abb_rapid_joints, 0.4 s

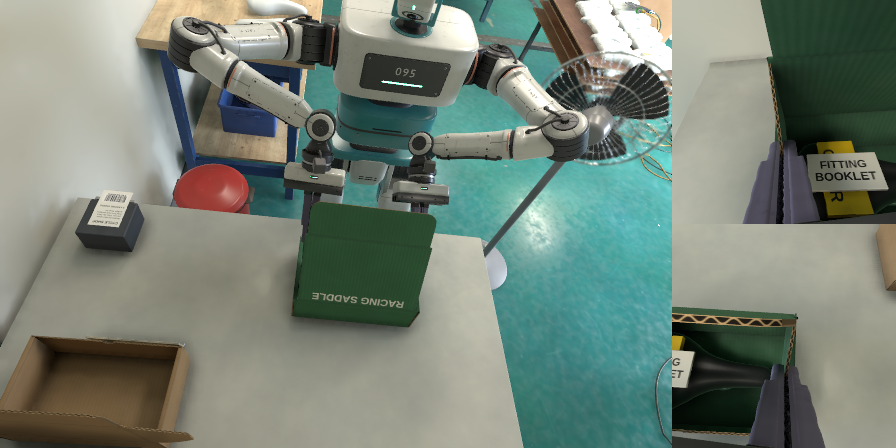R joints 114 48 -118 128 -116 69 92, 483 -192 989, 53 -2 -85, -9 -100 -4, 2. L joints 101 18 -122 130 -150 92 129, 483 76 969, 83 3 -55, 6 -100 4, 2. Torso joints 387. Base. Camera 1002 -205 1781, -58 8 -81, -3 99 12
T_ROB_R: MoveAbsJ [114.3,48.3,-117.6,128.3,-116.1,68.8,92.0], vmax, fine, tool0;
T_ROB_R: g_MoveTo 2.0;
T_ROB_L: MoveAbsJ [100.8,17.7,-121.7,129.8,-150.3,92.0,129.0], vmax, fine, tool0;
T_ROB_L: g_MoveTo 2.0;
Set_torso [386.6];
Set_base [0.0,0.0,0.0];

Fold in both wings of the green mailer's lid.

T_ROB_R: MoveAbsJ [114.3,48.2,-117.6,128.2,-115.7,68.9,91.9], vmax, fine, tool0;
T_ROB_R: g_MoveTo 24.0;
T_ROB_L: MoveAbsJ [100.7,17.9,-121.8,129.9,-150.4,91.7,129.1], vmax, fine, tool0;
T_ROB_L: g_MoveTo 0.0;
Set_base [0.1,0.0,0.0];
